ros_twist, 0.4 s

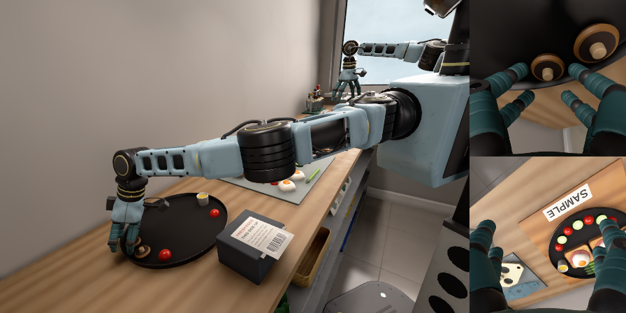R 563 -216 219, 0 0 -100, 0 100 0, 112, tips 19 -66 131, 19 66 131, -19 66 131, -19 -66 131. L 241 817 25, 4 34 -94, -99 14 0, 43, tips 19 30 131, 19 -29 131, -19 -24 130, -19 25 130. Base. Camera -271 673 418, 87 -30 -39, -35 -93 -8

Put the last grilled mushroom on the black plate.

right_twist: {linear: {x: 0.000, y: 0.001, z: 0.000}, angular: {x: 0.00, y: 0.00, z: 0.00}}
right_gripper: {position: 0.112}
right_thumb: {thumb_x: 0.000, thumb_y: 0.000, thumb_z: 0.000}
right_index: {index_x: 0.000, index_y: 0.000, index_z: 0.000}
right_middle: {middle_x: 0.000, middle_y: 0.000, middle_z: 0.000}
right_ring: {ring_x: 0.000, ring_y: 0.000, ring_z: 0.000}
left_twist: {linear: {x: 0.013, y: -0.018, z: 0.066}, angular: {x: -0.01, y: -0.01, z: -0.01}}
left_gripper: {position: 0.047}
left_thumb: {thumb_x: 0.000, thumb_y: 0.000, thumb_z: 0.000}
left_index: {index_x: 0.000, index_y: 0.002, index_z: 0.002}
left_middle: {middle_x: 0.000, middle_y: -0.006, middle_z: 0.001}
left_ring: {ring_x: 0.000, ring_y: 0.007, ring_z: 0.001}
cmd_vel: {linear: {x: 0.000, y: 0.000}, angular: {z: 0.000}}
